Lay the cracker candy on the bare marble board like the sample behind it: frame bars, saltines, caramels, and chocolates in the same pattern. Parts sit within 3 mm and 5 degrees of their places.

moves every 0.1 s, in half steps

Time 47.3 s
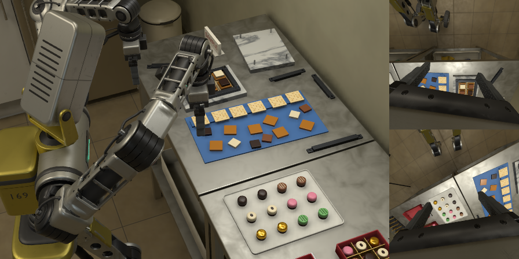C544 R491756529500600500489500599110e462715464 L443777608500600501489499599110e378739635

hold
B503500495
B510500481
B520499464
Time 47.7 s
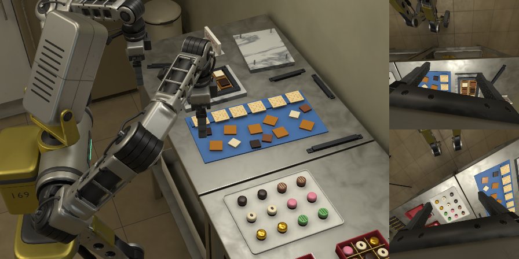C544 R494756525501600500493500600110e462714463 L449777606500600501493500600110e383739636

R506502498 L506502498 B529499449
B534498441
B534498438
R499500498 L500498500 B532498442
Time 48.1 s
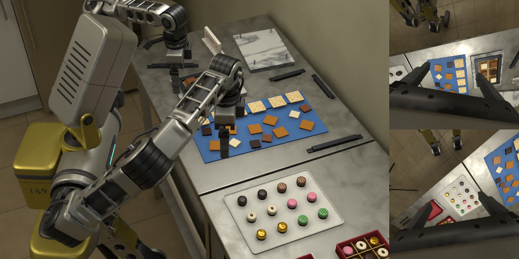C544 R510756506500600500511500599110e466715451 L480777594500600501511499599110e418738635

B526499452
B518499467
R497498503 B508500485
B501500492
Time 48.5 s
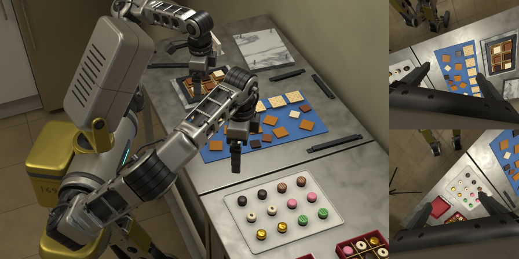C544 R516756496500600500520500598110e468715444 L494777587500600501520499598110e440738632

L495500504 B499500485
B499500470
L502500496 B500500456
B500500445
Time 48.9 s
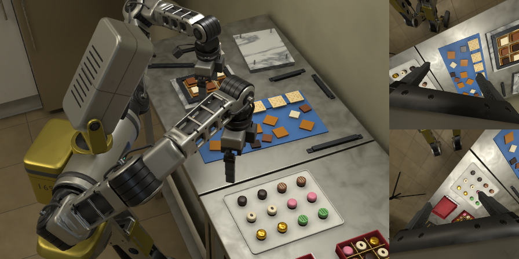C544 R513756486500600500530500595110e462715440 L500777578500600500530499595110e449738630

L502500499 B500500437
R499500498 B500500431
B501500427
B501500427
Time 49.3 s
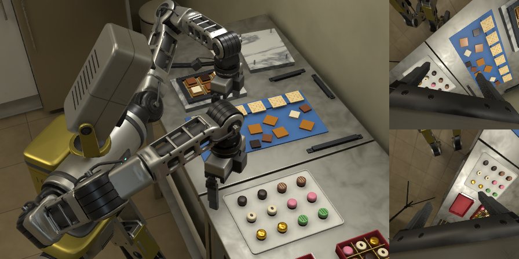C544 R505756466500600500550500587110e446715432 L513777558500600501550499587110e473738620

B500500431
B500500437
B500500444
B500500454
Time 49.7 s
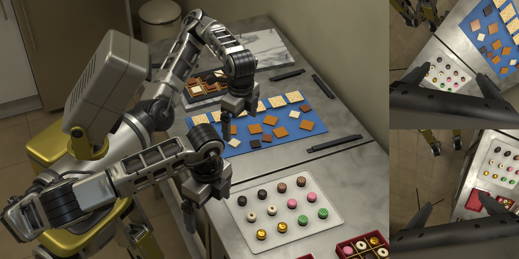C544 R495756450500600500565500576110e429715427 L520777539500600501565499576110e494738606

B500500467
R501500502 L498500501 B500500481
L500500503
R503500503 L500500503
